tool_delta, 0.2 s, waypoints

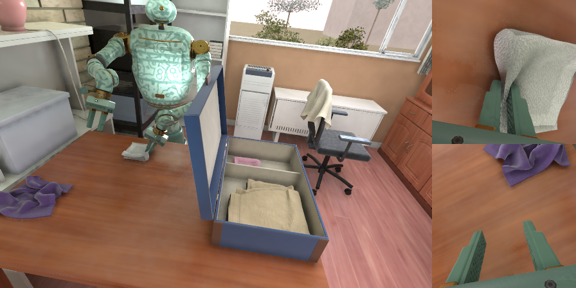R -474 484 860, -18 85 -50, -93 1 36, 47. L -297 686 1000, -44 89 -10, -90 -43 11, 9. Base. Camera 709, 5 52 85, 100 -9 0

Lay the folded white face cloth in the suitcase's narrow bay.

R500500500 L500500501500500500497 B500500500
